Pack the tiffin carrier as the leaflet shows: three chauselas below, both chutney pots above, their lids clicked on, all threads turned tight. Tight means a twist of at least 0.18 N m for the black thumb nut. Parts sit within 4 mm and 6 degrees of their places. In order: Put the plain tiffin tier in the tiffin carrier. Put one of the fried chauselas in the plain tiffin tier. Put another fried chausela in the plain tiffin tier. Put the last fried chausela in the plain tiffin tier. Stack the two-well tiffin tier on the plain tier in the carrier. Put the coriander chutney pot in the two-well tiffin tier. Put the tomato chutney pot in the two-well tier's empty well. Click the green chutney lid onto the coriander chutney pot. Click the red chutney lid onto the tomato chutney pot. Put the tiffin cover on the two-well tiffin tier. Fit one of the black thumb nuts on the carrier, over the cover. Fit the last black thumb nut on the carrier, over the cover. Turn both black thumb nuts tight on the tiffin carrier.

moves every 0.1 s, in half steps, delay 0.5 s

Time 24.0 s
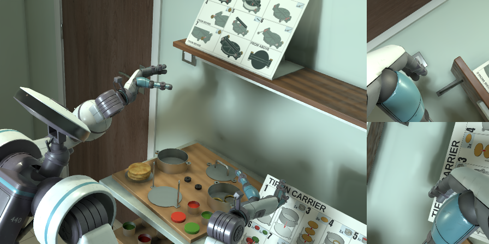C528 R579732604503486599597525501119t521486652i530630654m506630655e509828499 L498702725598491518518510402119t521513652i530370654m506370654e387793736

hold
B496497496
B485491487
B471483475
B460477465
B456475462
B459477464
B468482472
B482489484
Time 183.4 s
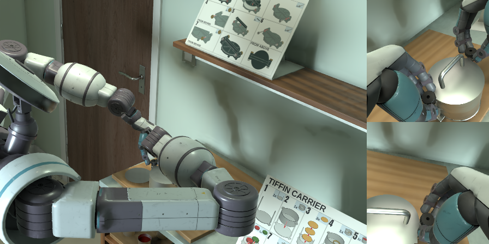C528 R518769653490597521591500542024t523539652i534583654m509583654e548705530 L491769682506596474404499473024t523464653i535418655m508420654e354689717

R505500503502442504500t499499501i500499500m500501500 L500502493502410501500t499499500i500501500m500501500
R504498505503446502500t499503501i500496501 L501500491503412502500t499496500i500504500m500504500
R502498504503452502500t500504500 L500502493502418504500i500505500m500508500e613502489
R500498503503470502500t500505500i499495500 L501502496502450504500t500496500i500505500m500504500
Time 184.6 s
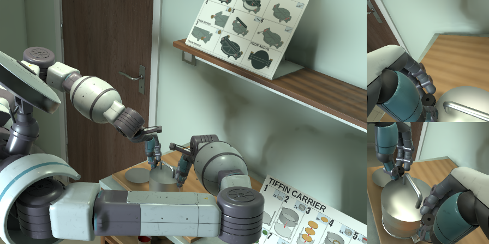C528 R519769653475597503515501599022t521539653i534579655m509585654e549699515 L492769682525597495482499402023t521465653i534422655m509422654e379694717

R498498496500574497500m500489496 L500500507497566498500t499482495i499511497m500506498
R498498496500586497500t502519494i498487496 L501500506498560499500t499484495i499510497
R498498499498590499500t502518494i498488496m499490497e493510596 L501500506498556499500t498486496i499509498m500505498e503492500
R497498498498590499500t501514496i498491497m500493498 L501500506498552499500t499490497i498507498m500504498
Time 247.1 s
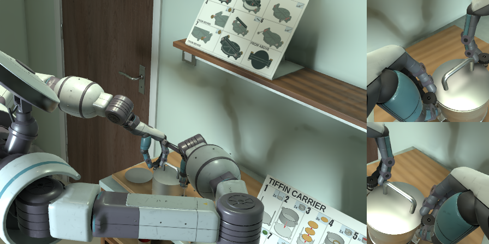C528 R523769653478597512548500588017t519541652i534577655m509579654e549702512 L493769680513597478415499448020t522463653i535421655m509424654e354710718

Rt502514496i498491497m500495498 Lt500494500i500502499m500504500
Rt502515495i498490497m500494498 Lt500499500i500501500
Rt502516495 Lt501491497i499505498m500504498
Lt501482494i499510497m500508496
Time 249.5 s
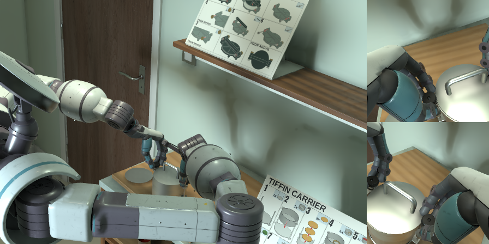C528 R523769653478597512548500588017t519541652i534577654m508579654e549703512 L493769679518597482432499427016t522460653i534422654m509425653e359711718

L500500500
Lt501482494
Lt501483495
Lt501489497i499506499m500504499
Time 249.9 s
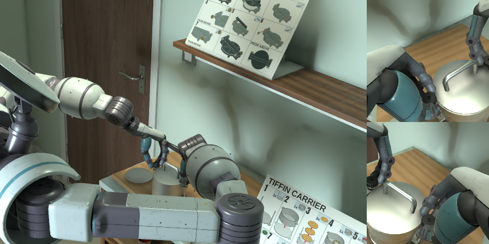C528 R523769653478597512548500588017t519541652i534577654m508579654e549703512 L493769679514597478417499444016t522461653i534422654m509425653e355710718

Lt500497500i500501500m500501500
Lt500501500i500499500m500499500
L498500499500498500500
L498500499500488500500t500500499i500499500m500499500
L498500496500464500500t500501500m500499500e519500501
L498500496500442500500t500503500i500496500m500496500
R500498500 L499500494502430501500t500506500i499494500m500492500
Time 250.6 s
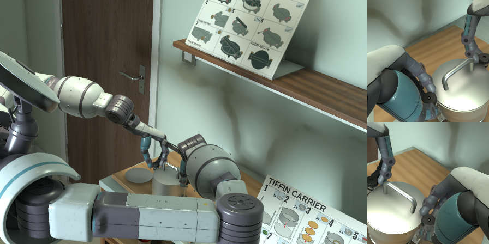C528 R523769653478597512548500588017t519541652i534577654m508579654e549703512 L493769680513597477414499449018t522462653i534421655m509425654e354710718

L501500496502436501500t500501500i499504500m500501501e567508499
L501500496502462501500i500505500
Lt500499500i500506500m500504500
Li500505500m500505500
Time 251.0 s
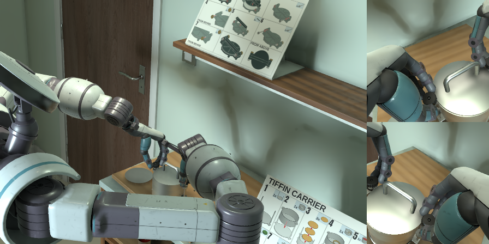C528 R523769653478597512548500588017t519541652i534577654m508579654e549703512 L493769679517596479425499434022t522464653i534420655m509423654e355711718

Li500506500m500501500
L500500500t500494499i499504499m500503499
Lt501483496i498507497m500507496
Lt502474492i498511495m499511494
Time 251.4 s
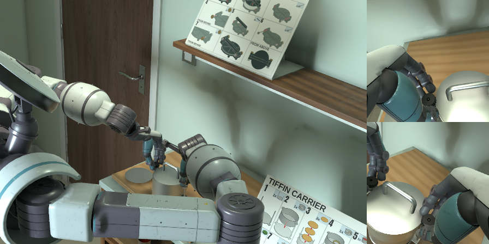C528 R523769653478597512548500588017t519541652i534577654m508579654e549702512 L493769679523596487454499411023t522466653i534421655m509422655e366712718

Lt502478493m499509496
Lt502484495i499509497m499506497
Lm500506498
L500498500500502500500
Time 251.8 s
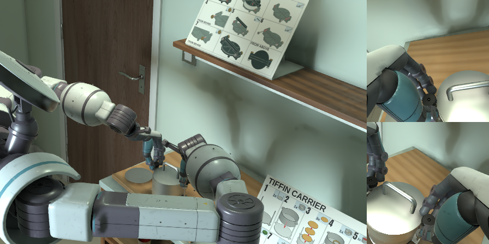C528 R523769653478597512548500588017t519541652i534577654m508580654e549702512 L493769679522597487454499411020t522465653i534424655m509425654e366712718

hold
L500498500500502500500
L500498500500504500500
L499498502500514500500
L500498503500522500500
L500498503498526499500
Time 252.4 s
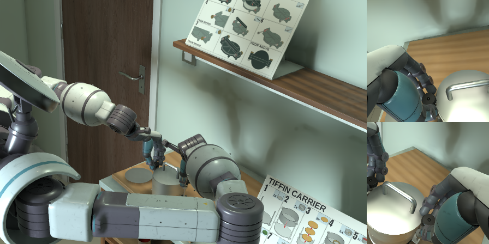C528 R523769653478597512548500588017t519541652i534577654m508580654e549702512 L493770679522597487453499412017t521462652i534425654m509425654e366712718

L499498502498528499500t501483495
L499498502500530497500t501482495m500507497
L502498501501530498500t501479493i498511496m500508496e472490502
L502498501500530500500t501476492i498513496m499509496
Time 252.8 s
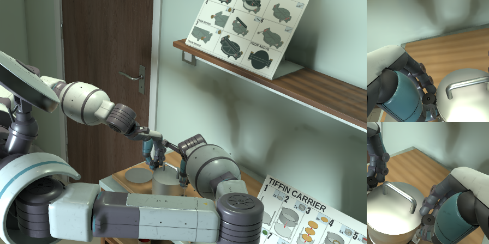C528 R523769653478597512548500588017t519541652i534577654m508579654e549702512 L493770679521597486447499415017t522462652i534424654m509426653e365712718

L502498501498530499500
L500498503498530499500t500484495i498509497m500506498
L499498502498526499500t501482495i498510497
Lt501479494i497511496m500508497
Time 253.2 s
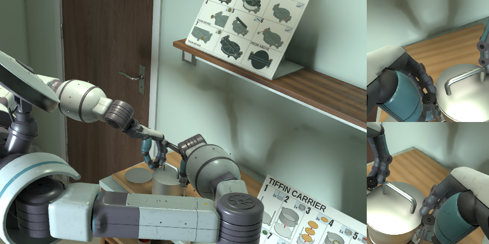C528 R523769653478597512548500588017t519541652i534577654m508579654e549702512 L493770679518597481430499429017t522462652i534424654m509426653e359712718

Lt501478493i497512496
Lt500484495i498510496m499506497
Lt500485495
Li499510497m500506498
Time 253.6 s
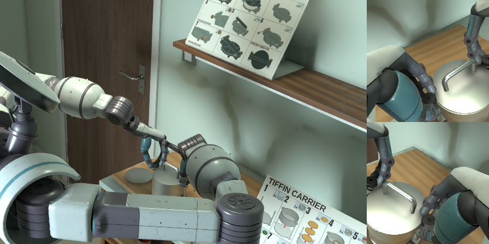C528 R523769653478597512548500588017t519541652i534577654m508579654e549703512 L493770679513597478416499446016t522462652i534424654m509426653e355710718

L500498500t500486496i499509497m500505498
Lt500494498i499504499m500502499
Lt500500501i499500500m499500500
Lt500501500i500499500
L498498499500498500500i500499500m500499500
L497500498502476501500t500500499i500499500
L496502495502450501500t500501500i500498500m501498500e528502502
L496500495500432500500t500505500i500494500m500493500
L499500494500428500500t499502501i500499500m501499501
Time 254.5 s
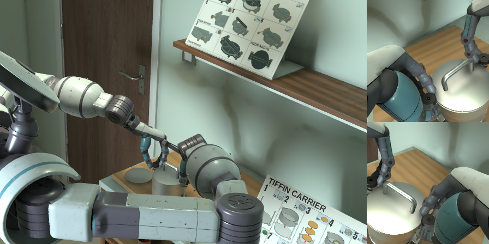C528 R523769653478597512548500588017t519541652i534577654m508579654e549703512 L493769679513596477414499449018t522463653i534423655m508425654e354710718

L501500496502448501500t499496501m501503501
L500500497503476502500i500501500m501504500
L498500499502494501500t500494500m500505500
Lt500496499i499502500m500502499
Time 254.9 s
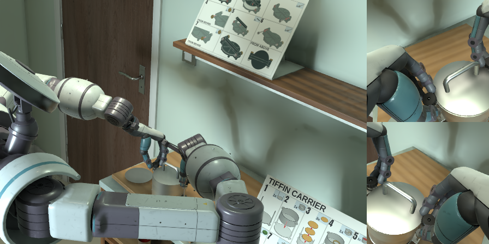C528 R522769653478597512548500588017t519541652i534577654m508580654e549703512 L493770679517597480425499434021t522464653i534421655m508424654e356711718

L500500500t501488496i499507498m499506497
Lt502479493i499511497m499510495
Lt502474491i499511496m499513494
Rt502515496i498489497m501495499 Lt502476492m499512495
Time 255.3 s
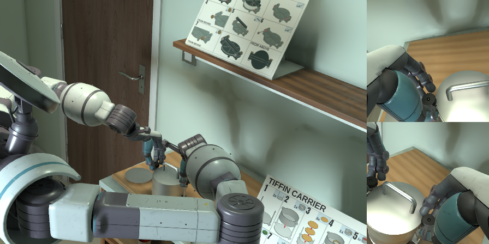C528 R523769653478597512548500588017t519541652i534577654m508579654e549703512 L493769679523597487454499411022t521464654i534419655m509423655e366713718

Lt502482495i498507498m500509497
hold
L500498500500502500500
Rt502513496i498491497m500496498 L500500500t502481494
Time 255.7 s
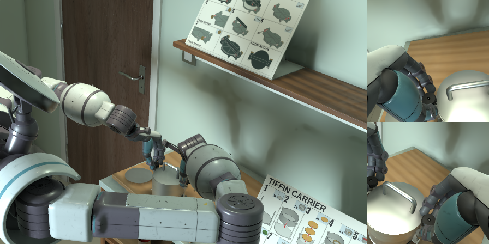C528 R523769653478597512548500588017t519541652i534577654m508580654e549703512 L493769679523597487454499411017t521462653i534422654m509424654e366713718

Rt502512496 L500500500500502500500
Rt502511497m500497499
L500500500500508500500e489490502
Rt502513496m500496499 L502500501500518500500
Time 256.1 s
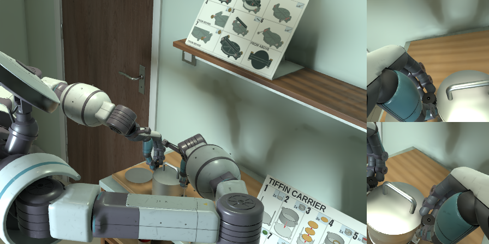C528 R523769653478597512548500588017t519541653i534577655m510580654e549703512 L493769679523597488454499411017t521461653i533422654m509425654e366713718

L500500503498526499500
L499498502498528499500
L500498500500528500500t500479493i499509497m499510495
L502500501500530500500t499478493i499510497
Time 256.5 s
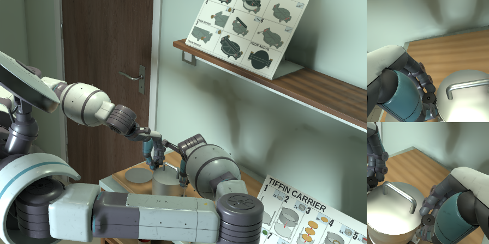C528 R523769653478597512548500588017t519541652i534577655m510580654e549703512 L493770679522597487452499412017t522461653i533422654m509425654e366713718

L502498501498530499500t499482494i499508497m499508496
L500498500498530499500i499508498m500508497
L500498500498530499500m500508497e481490499
L502498501498528499500t499482494
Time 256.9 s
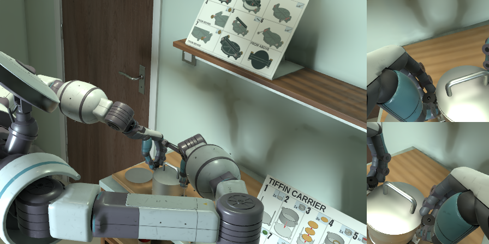C528 R523769653478597512548500588017t518541652i534577655m510580654e549703512 L493769679519597483437499423017t523461653i533422654m509425654e361712718

L500498500498520499500
L500498500
Lt498481494
Lt499478493i499510497m500510496
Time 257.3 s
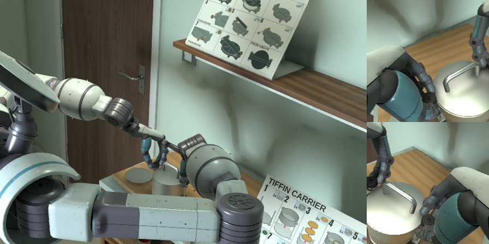C528 R523769653478597512548500588017t518541652i534576655m510580654e549703512 L493770679515597479421499439016t523461653i533422654m509425654e356711718

Rt504514496m499495498 Lt499475491i498511496m500511495
Lt500474491i498512496m499512495
Lt500483495i499508498m499508497
Lt500496499i500502500m500502499
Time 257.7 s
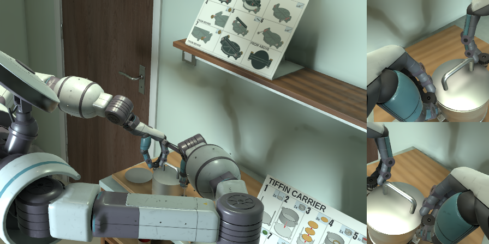C528 R523769653478597512548500588017t518541652i534576655m510580654e549702512 L493770679513596477414499448017t523461653i534422654m509425654e354710718

Lt500501500i500499500m501499500
L498500499500498500500
L498500499500488500500t500501500i500499500m500499500
L498500496499464502500i500499500
L498500496500442503500t500503500i500496500m500497500e543506501
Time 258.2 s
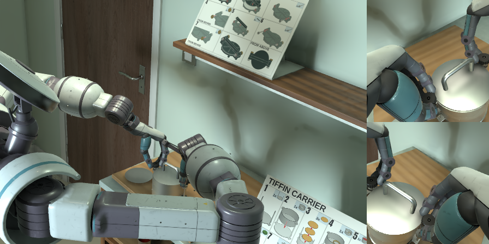C528 R523769653478597512548500588017t518541652i534576655m509580654e549702512 L493769679513596477414499448017t522461653i534422654m508425654e354710718

L498500496502430501500t500505500i500494500m500492500
L498500496503434500500t500497500i500499500m500499500e564508499
L498500496502462501500t500495500i500499500m500499500
L501500498502488501500m500501500
Lt500499500i499500500m500501500
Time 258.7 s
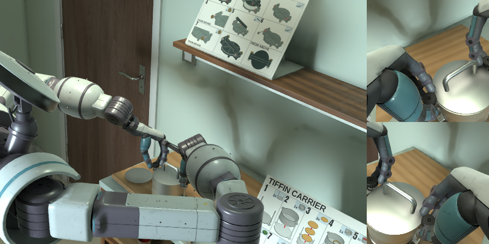C528 R523769653478597512548500588017t518541652i534576655m509580654e549702512 L493769679516596478422499438021t522463653i534420655m509423654e355711718

Lt500489497i499506499m500506498
Lt502479493i499511497m499510496
Lt502473490i499513496m499512495
hold
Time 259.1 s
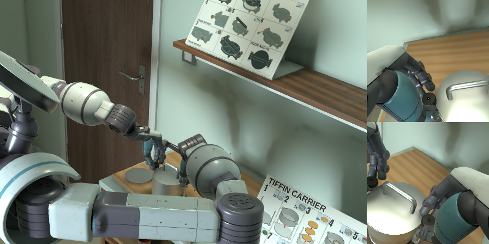C528 R523769653478597512548500588017t519541652i534577655m509580654e549702512 L493769679523596487454499411024t522463653i534417654m509419654e366712718

Lm500511496
Li498511497
L500500500500502500500
hold
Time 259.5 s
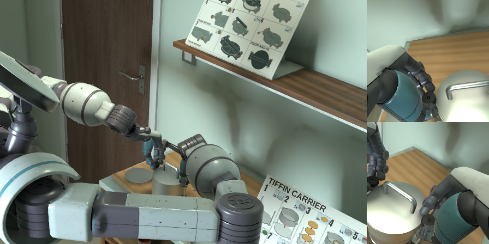C528 R522769653478597512548500588017t519541652i534577655m509580654e549702512 L493769679523597487455499411018t522460653i533420654m509422653e367712718

hold
L500500500500502500500
L500500500500506500500
L499500502500514500500
L500500503500522500500
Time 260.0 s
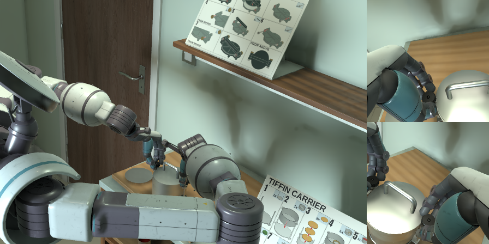C528 R522769653478597512548500588017t519541652i534577655m509579654e549702512 L493769679523597488454499411016t522458652i534420654m509423653e366712718

L500500503498526499500
Ri498490497 L502500501497528500500
L502500501500530500500
L502500501498530499500e476490500
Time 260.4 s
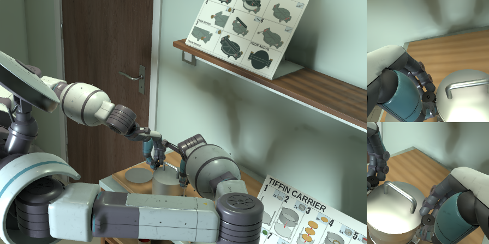C528 R522769653478597512548500588017t519540652i534577655m509579654e549702512 L493769679522597487452500412016t522458652i534420654m509423653e366712718

L502500501498530499500
L502500501498530499500
L501498498498530499500
L501498498498526499500
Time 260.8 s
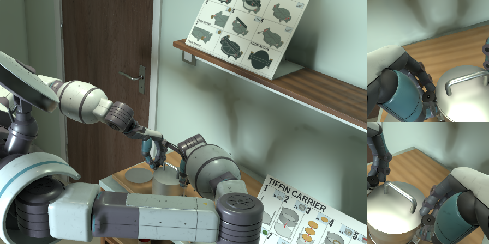C528 R522769653478597512548500588017t519540652i534576655m509579654e549702512 L493769679519597483437499423016t523458652i534420654m509423653e360712718

L501498498500516500500t497476492m500508497
hold
hold
hold
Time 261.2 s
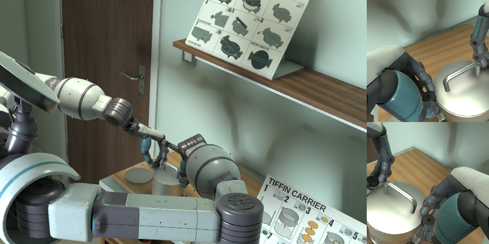C528 R522769653478597512548500588017t519540652i534576655m509579654e549703512 L493770679515597479421499439016t525458652i533420654m509424653e355710718

Lt497484495i499508498m500505498
L501500498500498500500t499496499i500502500m500501500
Lt500501500i500499500m500499500
L500500497499494502500
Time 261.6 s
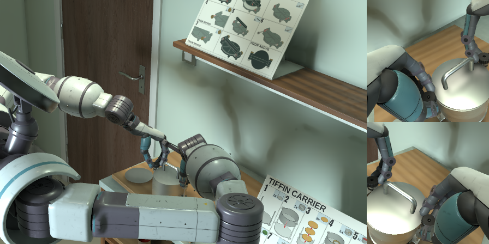C528 R523769653478597512548500588017t519540652i534576655m509579654e549703512 L493769679513597478414499449016t525458653i533420654m509424653e354710718

L498500496499470502500i500499500m500499500e513500502
L498500496500444500500t500501500i500499500m500499500
L499500494500430500500t500503500i500496500m500497500
L499500494502430501500t496497499i500501500m501500500e569508500
L500500497503454500500t498485496i499507499m500506499
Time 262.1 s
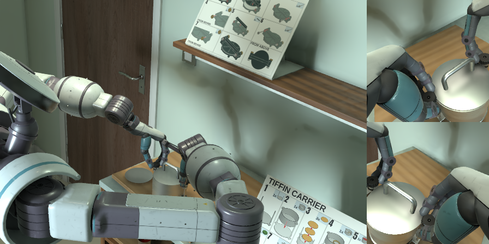C528 R523769653478597512548500588017t519540652i534576655m509579654e549703512 L493769679513597478415499447019t526460653i533418654m509423653e354710718

Lt500475492i499513497m500511497
Lt502474490i499512496m499512495
Lm499512495
Lt502475491
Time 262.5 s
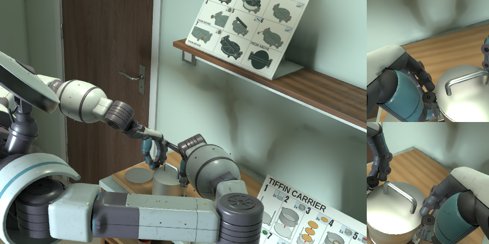C528 R523769653478597512548500588017t519540652i534576655m509579654e549703512 L493769679521596483443498418024t525462653i533416654m509420653e360712718

Rm500497499 Li498512497
L499500502499502502500
Lt502478492i498510497m500511496
Lt502477492i498511497
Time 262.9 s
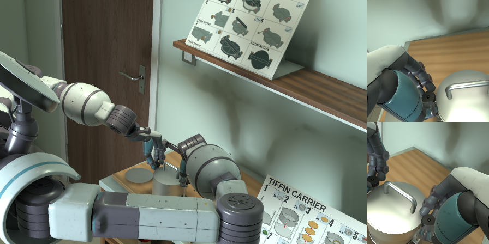C528 R522769653478597512548500588017t519540652i534576655m509579654e549703512 L493769679523596487454499411016t523458652i534420654m509422654e366712718

L499500502500502500500t502476491i498512496m499512495
L499500502500512500500m499512495
L499500502500520500500i499512497
L500500503500526500500
L500500503500530500500
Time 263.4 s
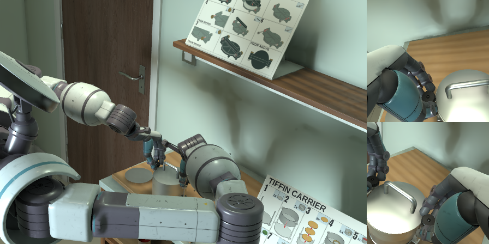C528 R522769653478597512548500588017t519540652i534576655m509580654e549703512 L493769679522597487453499412016t523458652i534419654m509422654e366712718

L500500503498530499500
L502500501498530499500e473490500
L502500501498530499500
L502500501498530499500t498475491i498512496m500508497
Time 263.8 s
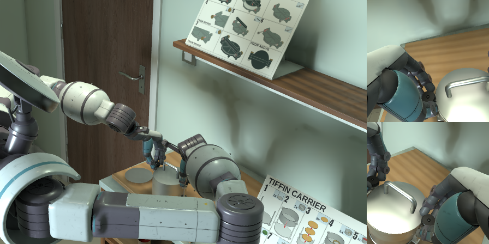C528 R522769653478597512548500588017t519540652i534576655m509580654e549703512 L493769679521597485447499416016t524458652i533419654m508423653e364712718

L503498500498530499500
L503498500498528499500
L503498500500518497500
L501498498t495476491i498513496
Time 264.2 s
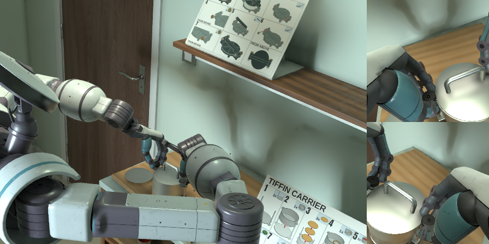C528 R522769653478597512548500588017t519540652i534576655m509580654e549703512 L493769679517597481429499429015t526458653i534419654m508424653e358711718

hold
hold
L501498496499500502500t497488496i499507498m500504499
L501498496499498502500t501500500i501500500m500501500
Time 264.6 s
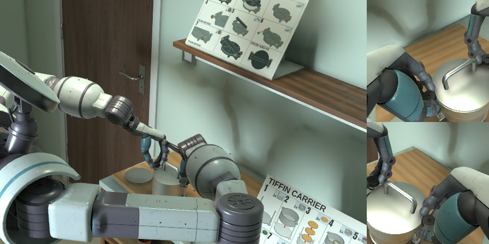C528 R523769653478597512548500588017t519540652i534576655m509580654e549703512 L493770679513597477416499446014t527457653i534419654m508425652e354710718

Lt500501500i500499500m500499500
L500500497500494500500
L501500496500470500500t499500500i500499500m500498500e519500501
L502500497500446500500i500499500
L502500497502432501500t500504500i500496500m500495500
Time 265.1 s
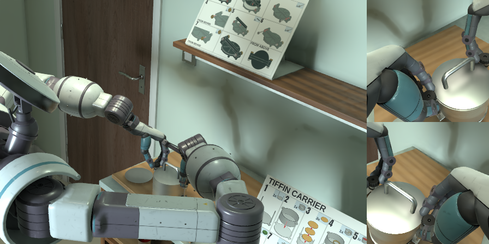C528 R523769653478597512548500588017t519540652i534576655m509580654e549703512 L493769680513597477414499448015t527457653i534418654m508425652e354710718

L501500496502432501500t494501500i500501500m502496502e566508500
L501500496503456500500i500504500m502496502
Lt495501500i500504500m501497501
Li500504500m500498500
